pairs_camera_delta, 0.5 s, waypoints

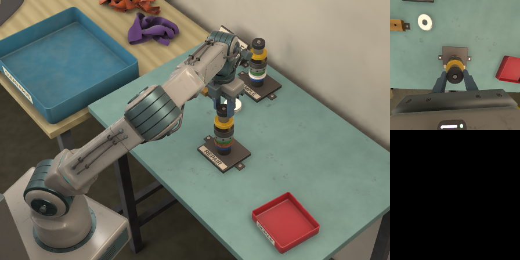R 80 -59 1792, 5 68 73, 72 48 -49, 39. Camera 1455, -4 -68 -73

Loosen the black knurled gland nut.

position x=-1 y=-2 z=-3 rotation rx=-0.3 ry=-0.9 rz=-0.5 grip=+15
